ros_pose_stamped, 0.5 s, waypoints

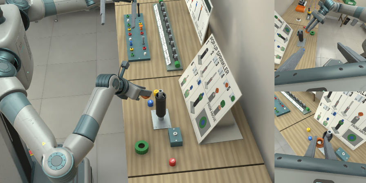R 619 -192 188, 57 48 -67, 65 -76 0, 25. L 537 93 351, -11 -81 -58, -95 -9 31, 128. Camera 522 -1356 1258, 4 74 -67, 99 -10 -5
right_pose: {position: {x: 0.6192, y: -0.1917, z: 0.1881}, orientation: {x: -0.857, y: -0.315, z: -0.383, w: 0.141}}
right_gripper: {position: 0.0251}
left_pose: {position: {x: 0.5366, y: 0.0926, z: 0.3509}, orientation: {x: 0.703, y: -0.544, z: 0.230, w: 0.397}}
left_gripper: {position: 0.1280}

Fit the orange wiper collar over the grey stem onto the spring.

right_pose: {position: {x: 0.6835, y: -0.1858, z: 0.2167}, orientation: {x: -0.835, y: -0.364, z: -0.378, w: 0.167}}
right_gripper: {position: 0.0191}
left_pose: {position: {x: 0.5367, y: 0.0933, z: 0.3509}, orientation: {x: 0.703, y: -0.544, z: 0.231, w: 0.397}}
